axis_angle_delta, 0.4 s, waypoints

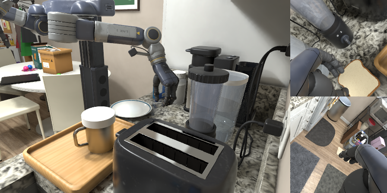R 423 66 303, 0 0 -100, 100 0 0, 96, tips 15 -12 123, 21 106 124, 4 106 125, -13 107 122, -28 104 102. L 111 676 125, -2 -11 -99, -24 -96 11, 29, tips 15 -25 125, 24 -69 125, 7 -70 125, -10 -40 66, -21 -39 60. Camera 677 1014 400, -75 -55 -37, -60 80 2

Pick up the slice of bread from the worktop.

right position: 0.0 0.0 0.0; rotation: 0.92 -0.36 -0.13 0.1
left position: -0.4 0.5 -2.5; rotation: -0.09 0.05 1.00 14.2; gripper: 3.0; thumb: 0.0 0.0 0.0; index: 0.0 0.0 0.0; middle: 0.0 0.1 0.0; ring: 0.0 0.0 -0.1; little: 0.1 0.0 0.0
